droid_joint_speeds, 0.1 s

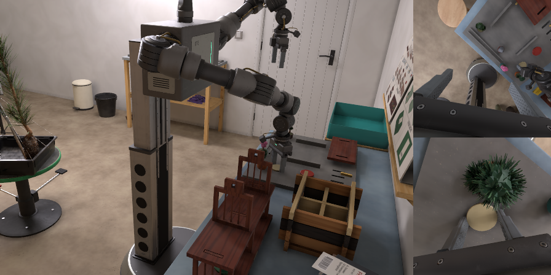R joints 75 -17 -115 58 -65 -2 123, 475 82 32, 0 0 -100, -70 71 0, 57. L joints 149 55 -124 136 -79 33 -166, 360 359 424, 0 0 -100, 50 -87 0, 110. Torso joints 886. Base. Camera 695 -1258 732, -36 84 -40, 91 40 4

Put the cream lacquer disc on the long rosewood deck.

[0.39, 0.04, -0.07, 0.46, -0.01, 0.23, 0.39, 0.58, 0.06, -0.01, 0.01, -0.04, -0.04, 0.08, -0.04, 0.00, -0.026, 0.000, 0.000, 0.00]
